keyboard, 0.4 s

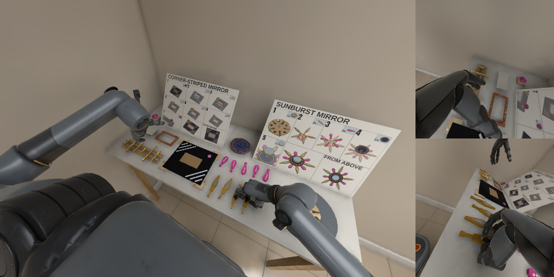R 159 610 212, -11 99 -1, -71 -7 70, 8, tips 17 28 107, 25 61 109, 6 44 72, -13 40 64. L -255 448 469, 32 71 63, 89 -45 6, 96, tips 17 13 122, 29 -106 123, 6 -107 125, -18 -107 121. Base. Camera 612, 0 74 67, 100 0 0

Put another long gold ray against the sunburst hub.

R> r9 x8 index 0 -1 -1 middle 0 0 -4 ring 0 0 -3
